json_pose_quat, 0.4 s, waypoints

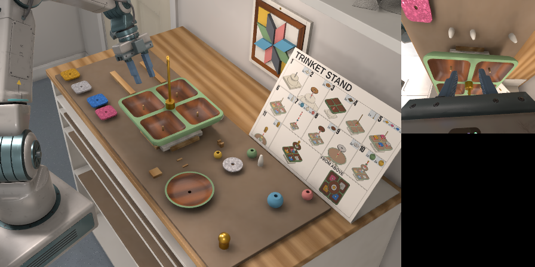R 567 90 156, -4 -46 -89, 100 -9 0, 42. Base. Camera -283 -844 995, 58 49 -65, 64 -77 0
{"arm": {"position": [0.567, 0.090, 0.156], "rotation": [0.163, 0.718, 0.654, -0.176], "gripper": 0.042}, "base": [0.000, 0.000, 0.000]}

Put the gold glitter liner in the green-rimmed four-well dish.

{"arm": {"position": [0.561, 0.204, 0.128], "rotation": [0.135, 0.570, 0.805, -0.093], "gripper": 0.077}}
